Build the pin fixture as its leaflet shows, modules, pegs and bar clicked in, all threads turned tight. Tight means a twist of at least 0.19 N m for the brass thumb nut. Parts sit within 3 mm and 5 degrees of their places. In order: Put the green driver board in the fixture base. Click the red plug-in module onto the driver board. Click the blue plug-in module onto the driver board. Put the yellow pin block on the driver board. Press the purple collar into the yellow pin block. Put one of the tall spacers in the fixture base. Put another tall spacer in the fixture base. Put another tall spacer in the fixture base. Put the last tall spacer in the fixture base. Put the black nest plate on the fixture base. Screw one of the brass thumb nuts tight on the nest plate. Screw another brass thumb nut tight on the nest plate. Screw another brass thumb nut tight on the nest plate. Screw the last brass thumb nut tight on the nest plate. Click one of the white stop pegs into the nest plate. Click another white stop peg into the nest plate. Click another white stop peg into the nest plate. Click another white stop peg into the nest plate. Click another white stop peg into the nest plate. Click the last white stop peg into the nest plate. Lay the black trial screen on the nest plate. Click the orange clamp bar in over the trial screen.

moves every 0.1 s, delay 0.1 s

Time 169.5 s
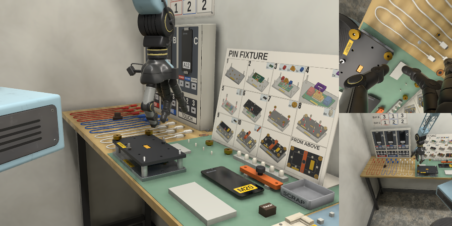C514 R501564496501600502544498590030t500472675i530617663m500526678r470616664e467404431

R550500511500469500500r500505496
R550503510500468500500
R548507510500468500500i500500499
R545517509500469499500i500502498
R537525508500470499500i500504497
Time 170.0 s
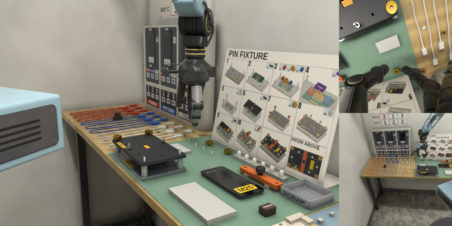C514 R528565501499600501485499599031t500472676i530622659m500526678r470624658e489414428

R522526506500478499500i500503497
R509521502500488499500
R501511501501495499500i500501499
R499503500
R499500499500500500500
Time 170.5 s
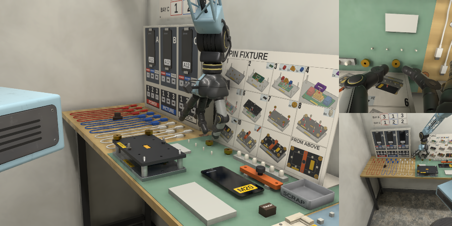C514 R539576503500600500453500588031t500472676i530624658m500526678r470624657e500426430

hold
hold
R500507500
R499514501
R499517501
